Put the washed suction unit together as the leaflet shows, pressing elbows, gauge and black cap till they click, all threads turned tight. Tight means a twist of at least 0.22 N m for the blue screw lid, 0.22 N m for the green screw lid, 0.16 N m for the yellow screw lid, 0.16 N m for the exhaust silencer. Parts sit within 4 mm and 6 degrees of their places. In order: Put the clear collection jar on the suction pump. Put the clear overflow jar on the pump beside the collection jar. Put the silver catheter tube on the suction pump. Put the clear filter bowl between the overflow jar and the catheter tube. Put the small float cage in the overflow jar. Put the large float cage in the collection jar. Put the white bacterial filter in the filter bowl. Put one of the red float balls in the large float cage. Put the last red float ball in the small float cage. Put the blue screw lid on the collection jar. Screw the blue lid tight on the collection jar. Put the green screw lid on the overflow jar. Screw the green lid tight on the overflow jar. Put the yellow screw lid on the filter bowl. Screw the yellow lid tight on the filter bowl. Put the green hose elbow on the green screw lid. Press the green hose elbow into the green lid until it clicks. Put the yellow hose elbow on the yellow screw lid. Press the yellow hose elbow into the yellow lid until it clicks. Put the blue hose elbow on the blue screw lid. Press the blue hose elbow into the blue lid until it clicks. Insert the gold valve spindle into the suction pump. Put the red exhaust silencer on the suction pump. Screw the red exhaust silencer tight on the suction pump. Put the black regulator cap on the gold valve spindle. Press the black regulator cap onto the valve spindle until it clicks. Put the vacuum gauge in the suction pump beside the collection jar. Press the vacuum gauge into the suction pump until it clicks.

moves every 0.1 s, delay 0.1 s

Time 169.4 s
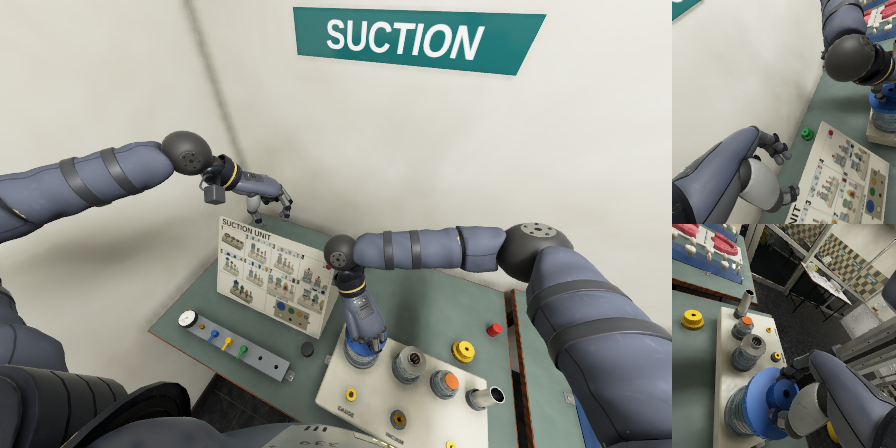C547 R520637297500600500540500408033t515522624i524569625m505570625r490541558l479540553e578569304 L463595349500600500412500452033t515478625i524429625m507429626r490459565l479461560e377548293

R500511500500546501500r500501498l500501499
R500511500500548501500
R500512500500549501500
R500512500500549501500
R500511500500549500500
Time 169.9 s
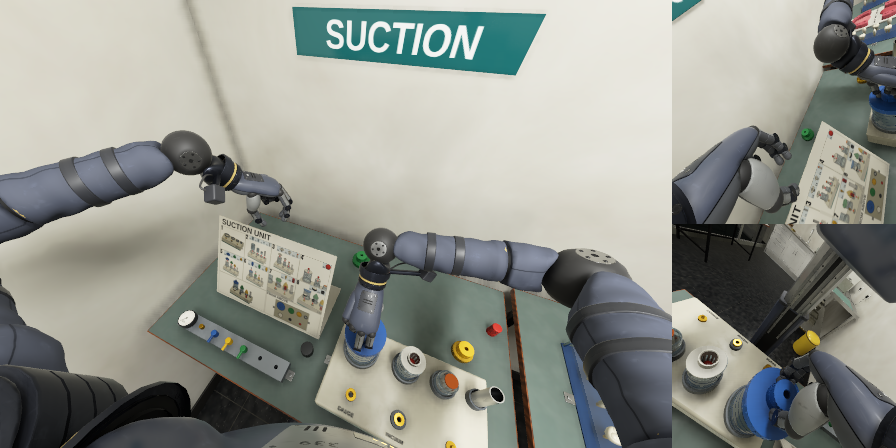C547 R520637297500600500458500409033t515522624i524569625m505570625r490542556l478542551e596575295 L463595349500600500412500452033t515478625i524429625m507429626r490459565l479461560e377548293

R500512500500548500500
R501512501500548500500
R501512501500549500500
R501512500500549500500
R501513500500548500500
